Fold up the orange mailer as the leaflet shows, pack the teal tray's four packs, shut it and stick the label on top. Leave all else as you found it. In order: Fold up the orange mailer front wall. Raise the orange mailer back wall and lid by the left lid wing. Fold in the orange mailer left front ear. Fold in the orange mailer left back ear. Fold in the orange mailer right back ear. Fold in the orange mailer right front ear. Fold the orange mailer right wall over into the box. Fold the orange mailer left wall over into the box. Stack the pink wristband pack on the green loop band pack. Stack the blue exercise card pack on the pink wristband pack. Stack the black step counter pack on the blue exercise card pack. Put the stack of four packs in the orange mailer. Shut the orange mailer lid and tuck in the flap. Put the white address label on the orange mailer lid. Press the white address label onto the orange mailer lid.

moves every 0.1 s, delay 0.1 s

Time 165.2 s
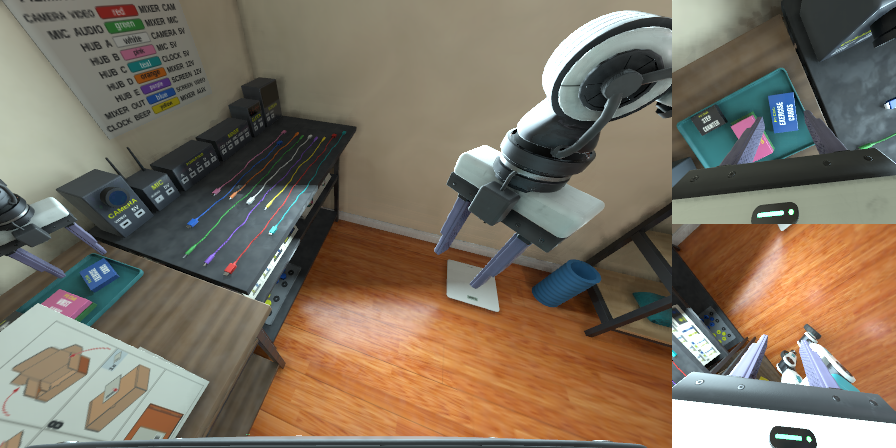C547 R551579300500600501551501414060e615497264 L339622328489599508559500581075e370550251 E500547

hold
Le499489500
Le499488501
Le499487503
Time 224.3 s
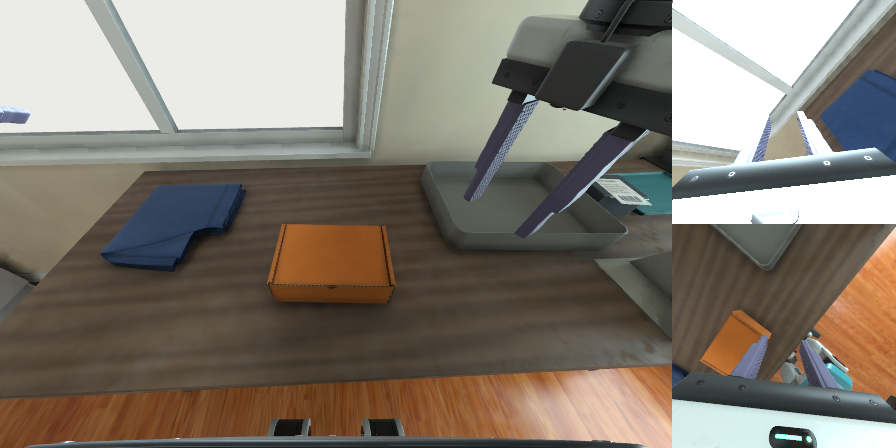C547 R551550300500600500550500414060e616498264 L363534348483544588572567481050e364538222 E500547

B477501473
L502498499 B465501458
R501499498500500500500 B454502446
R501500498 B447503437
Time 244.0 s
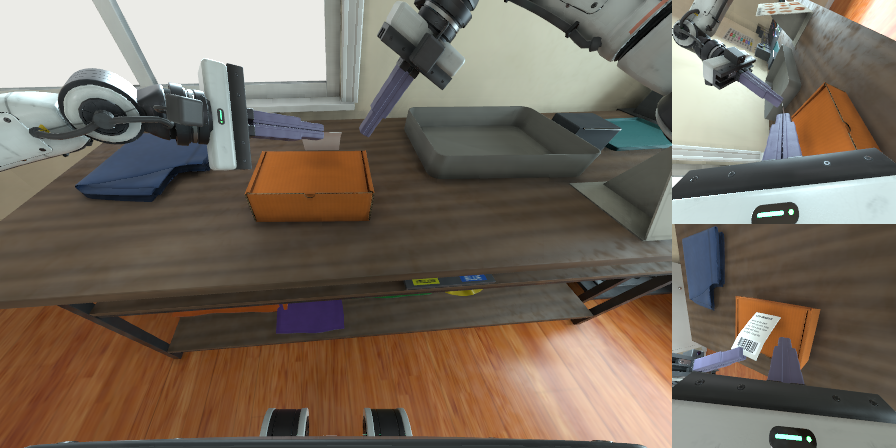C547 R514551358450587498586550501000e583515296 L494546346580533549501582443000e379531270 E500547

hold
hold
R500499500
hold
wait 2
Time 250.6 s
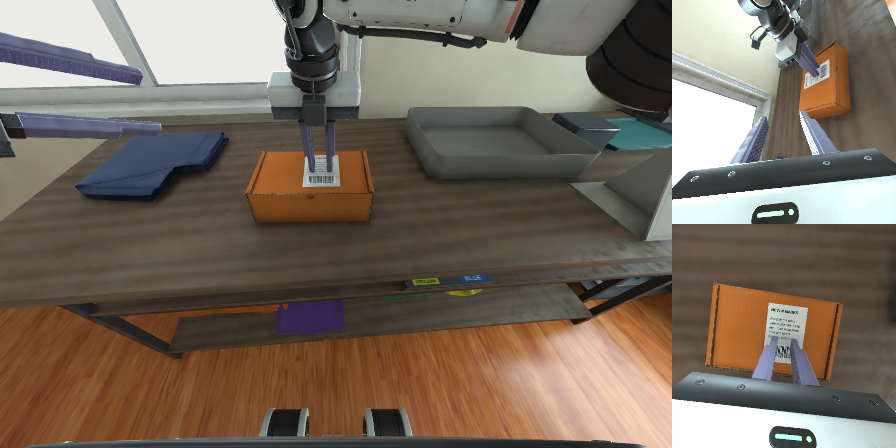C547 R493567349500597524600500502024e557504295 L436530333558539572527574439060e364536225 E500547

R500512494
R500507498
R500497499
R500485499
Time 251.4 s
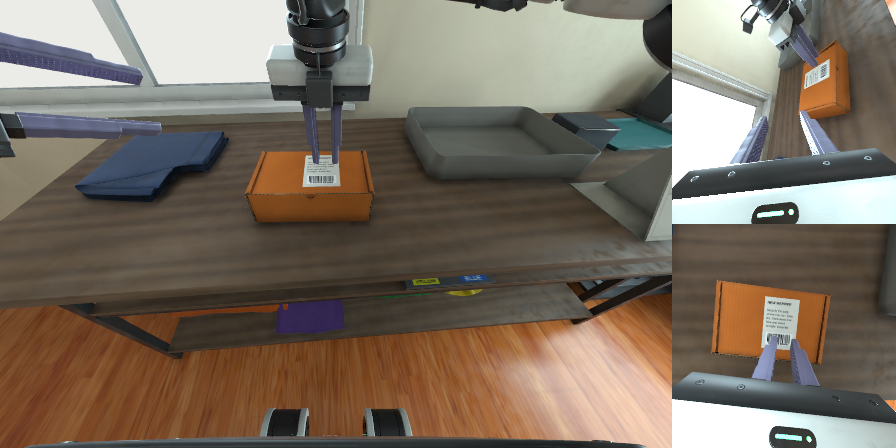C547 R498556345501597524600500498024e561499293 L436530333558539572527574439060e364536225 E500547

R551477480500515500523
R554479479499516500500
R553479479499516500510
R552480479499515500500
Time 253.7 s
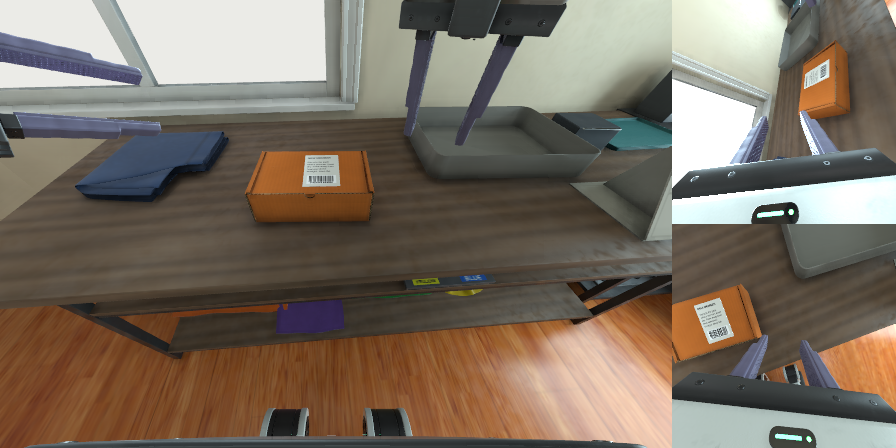C547 R537539329510597522592500460060e593488276 L436530333558539572527574439060e364536225 E500547

done
